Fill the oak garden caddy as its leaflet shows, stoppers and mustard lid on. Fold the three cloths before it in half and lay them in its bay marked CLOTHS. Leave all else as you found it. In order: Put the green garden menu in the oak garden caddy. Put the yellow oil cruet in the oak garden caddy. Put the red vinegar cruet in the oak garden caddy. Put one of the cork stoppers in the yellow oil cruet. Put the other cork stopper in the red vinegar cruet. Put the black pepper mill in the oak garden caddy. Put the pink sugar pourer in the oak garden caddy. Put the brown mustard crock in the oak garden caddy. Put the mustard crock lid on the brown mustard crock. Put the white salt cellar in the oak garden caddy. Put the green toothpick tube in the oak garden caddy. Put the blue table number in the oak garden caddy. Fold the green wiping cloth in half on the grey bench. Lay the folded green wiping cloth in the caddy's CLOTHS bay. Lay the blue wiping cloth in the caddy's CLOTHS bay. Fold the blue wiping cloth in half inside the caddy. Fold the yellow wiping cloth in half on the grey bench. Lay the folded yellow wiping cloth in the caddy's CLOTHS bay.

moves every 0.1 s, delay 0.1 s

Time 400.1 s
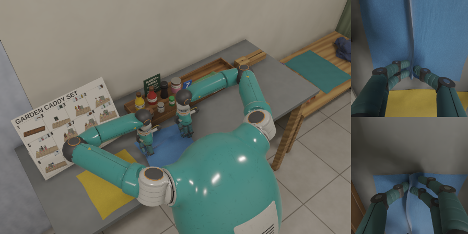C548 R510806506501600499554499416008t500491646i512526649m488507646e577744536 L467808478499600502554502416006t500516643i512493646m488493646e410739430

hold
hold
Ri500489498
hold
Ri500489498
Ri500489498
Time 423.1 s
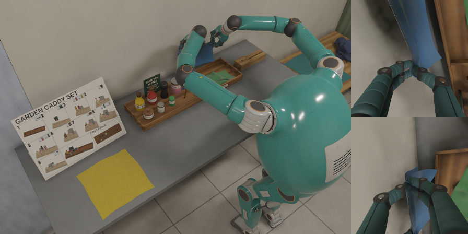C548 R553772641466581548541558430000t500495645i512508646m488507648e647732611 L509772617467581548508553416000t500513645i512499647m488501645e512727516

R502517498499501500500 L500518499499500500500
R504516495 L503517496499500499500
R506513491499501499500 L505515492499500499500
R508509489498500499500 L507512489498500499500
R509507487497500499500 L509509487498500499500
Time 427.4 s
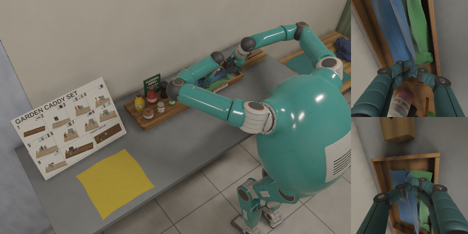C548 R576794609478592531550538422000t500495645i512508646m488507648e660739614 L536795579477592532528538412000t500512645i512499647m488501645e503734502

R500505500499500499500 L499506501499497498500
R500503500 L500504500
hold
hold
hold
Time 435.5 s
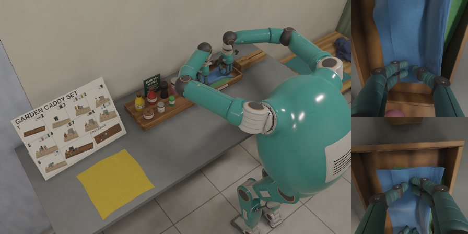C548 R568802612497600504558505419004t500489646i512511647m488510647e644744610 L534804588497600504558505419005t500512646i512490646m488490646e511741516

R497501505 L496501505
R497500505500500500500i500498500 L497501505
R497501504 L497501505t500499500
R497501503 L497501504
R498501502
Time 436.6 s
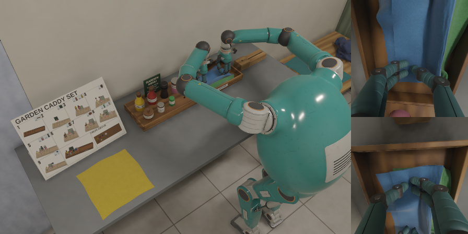C548 R566802614497600504558505419003t500489646i512510647m488510647e643744610 L532804591497600504558505419004t500511646i512490646m488490646e512741517

R502501497 L498501503t500499500
R502501497 L498501503m500499501
R502501497i500501500 L498501503
R502501497 L498501502
R502501497i500502501 L498501502
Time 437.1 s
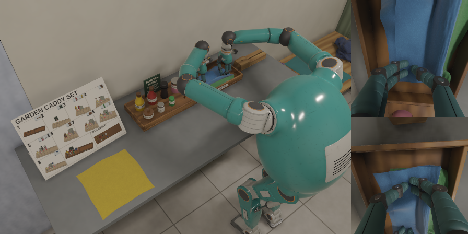C548 R568802613497600504558505419002t500489646i512508646m488509646e644744610 L532804592497600504558505419003t500511646i512490646m488490647e513741518

R502501498i500503501m500501500
hold
Ri500504501
R500500500 Lm500499500
Ri500504502m500502501
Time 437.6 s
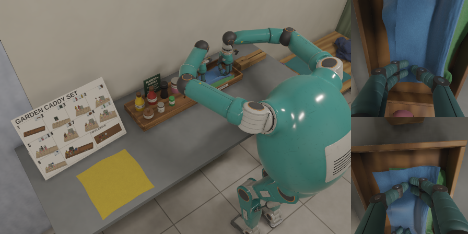C548 R568803612497600504558505419002t500489646i512508646m488509646e644744610 L531804592497600504558505419003t500511646i512490646m488490647e513741518

Ri500504502 Lt500500499
Ri500504502m500501501
Rt500499500i500505501m500501500
Rt500491500i500514501m500510500 L500501501
R500499500t500482500i500525500m500522499
R500497500t500475500i500536499m500526500
R500494501499500499500t500478499i500535497 L499501501t500500501
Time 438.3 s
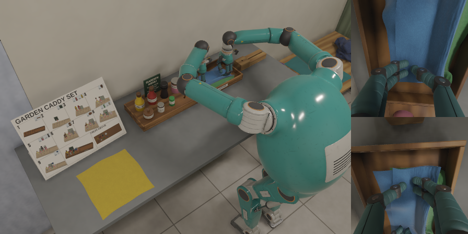C548 R568802612497600504558505419027t500478646i512523646m488522646e644743610 L531804592497600504558505419003t500511645i512490646m488490647e513741518

R498493503t500487499i500527496 L499501502
R496492504498501498500t500495500i500502500 L499501502
R495494507497501498500i500490502 L498502502
R494496510497500498500i500486502 L498502503
R493498511497500498500i500491501 L498502503t500499500
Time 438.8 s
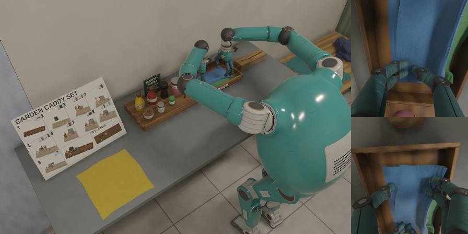C548 R567799614500600500557501418063t500461645i512546645m488537646e642742609 L531804593497600504558505419004t500512646i512490646m488490647e514741519

R493498510497500497500 L498502502
R494499509498500497500 L498502502
R495499508498500498500 Lm500499500
R497499506 Lt500499500m500501500
R498500504499500500500 L499502501m500501500
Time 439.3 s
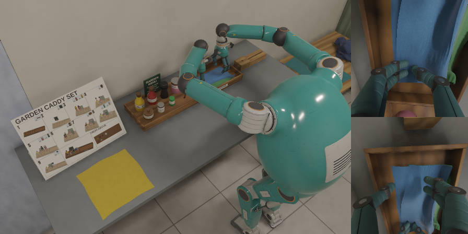C548 R564797619504600495557493418059t500461646i512537646m488537646e634741606 L530804594497600504558505419004t500511646i512490646m488490647e514741519

Lm500501500
R499500501 Lm500499500
Lm500499500
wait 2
Rt500505500i500509500m500509500
Ri500513500m500514500
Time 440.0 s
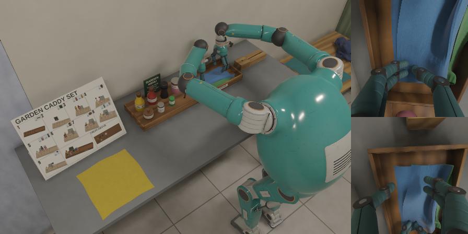C548 R563797620504600494557493418059t500461646i512537646m488537646e634741606 L530804594497600504558505419004t500511646i512490646m488490646e514741519

Ri500513500m500513500
Ri500509500m500509500
hold
Lt500499499
hold
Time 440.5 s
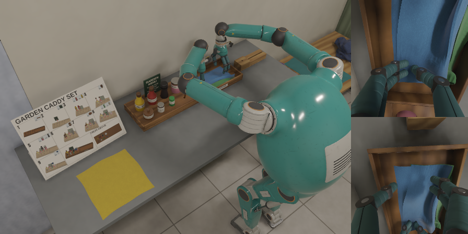C548 R563797620504600494557493418069t500466646i512552646m488552647e634741606 L530804594497600504558505419003t500511645i512490646m488490646e514741519

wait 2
R500501500t500498500i500495500m500496500
Ri500488500m500488500
R501502500500500499500i500488500
R502503500i500488500m500488500 Lt500500501
R502504500t500502500i500499500m500499500
R502505500499499500500t500508499i500496500m500496500
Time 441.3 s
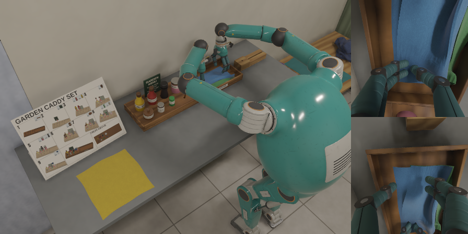C548 R564798619505600494557493418057t500465646i512539647m488539647e634741606 L530804594497600504558505419003t500511645i512490646m488490646e514741519

R502505499t500501500i500499500m500499500
R501505499t500506498i500492499m500492499
R501505500t500495500i500496500m500496500
R501505500
R501505500t500495501
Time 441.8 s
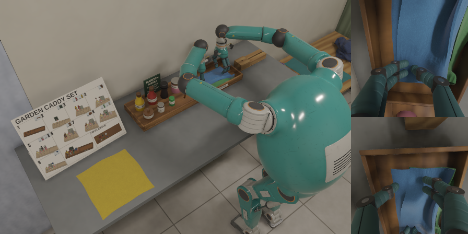C548 R565801619505600494558492419051t500467645i512534646m488535647e635743606 L530804594497600504558505419003t500511646i512490646m488490646e514741519

R500505500
R500505500
R500504499 Lt500501500
R500503500
R500504500
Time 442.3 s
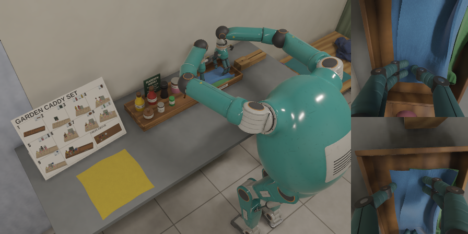C548 R565803619504600494558492419053t500465645i512535646m488535647e635744606 L530804594497600504558505419004t500511645i512490646m488490646e514741519

R500504500499500499500
hold
hold
R500504499501500500500t500499501
R501504499501500501500
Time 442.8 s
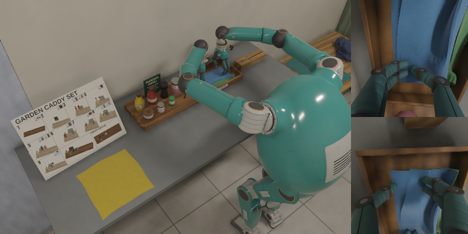C548 R565803619504600495558493419053t500465645i512535646m488535647e635744606 L530804594497600504558505419003t500511645i512490646m488490646e514741519

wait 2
Rt500499500
hold
Ri500493500m500493500
Ri500492500m500491500
Ri500492500m500491500
